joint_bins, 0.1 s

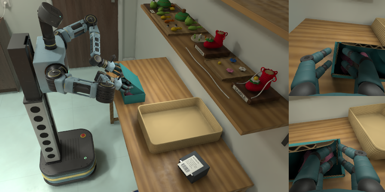R joints 92 37 -115 129 -164 85 25, 505 -98 133, 86 -2 -50, -7 -99 -8, 0, tips 19 -6 131, 19 8 130, -19 8 131, -19 -6 130. L joints 108 31 -127 132 -156 82 36, 492 102 142, 86 2 -52, 7 -100 7, 25, tips 19 20 131, 19 -21 131, -19 -21 131, -19 20 131. Torso joints 647. Base. Camera 211 -1249 1070, 25 72 -64, 96 -28 7

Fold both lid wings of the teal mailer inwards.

128 128 128 128 128 128 128 0 128 128 128 128 128 128 128 128 128 128 128 128 139 146 122 131 138 109 106 57 128 128 128 128 128 128 128 128 128 128 128 128 128 128 128 128
